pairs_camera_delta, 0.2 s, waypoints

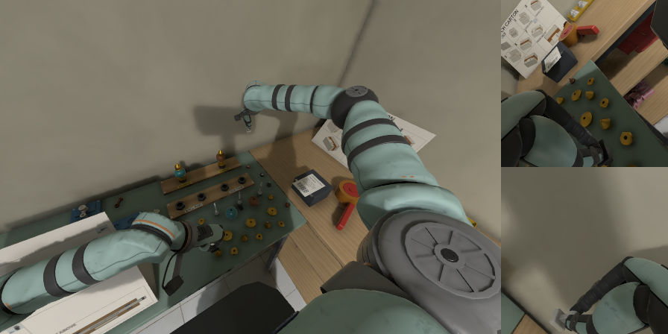R -9 -182 732, 13 61 78, -40 -69 61, 0, tips 13 32 104, 15 43 105, 6 37 53. L -97 214 453, -5 69 72, -81 39 -43, 0, tips 13 -33 104, 14 -43 105, 6 -38 53. Base. Head -30 41. Camera 612, 5 -69 -72

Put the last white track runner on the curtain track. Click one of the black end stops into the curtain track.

R: position x=+0 y=-8 z=-7 rotation rx=-0.2 ry=+0.5 rz=+0.3 thumb thumb_x=+1 thumb_y=+8 thumb_z=-3 index index_x=+1 index_y=-7 index_z=-3 middle middle_x=+0 middle_y=+0 middle_z=+1 | L: position x=+0 y=+0 z=+0 rotation rx=-0.2 ry=+0.1 rz=+0.0 thumb thumb_x=+1 thumb_y=-7 thumb_z=-2 index index_x=+1 index_y=+5 index_z=-3 middle middle_x=+0 middle_y=+1 middle_z=+1 | base forward=+0 left=+0 turn_left=+0.0 | head pan=+0.1 tilt=+0.0
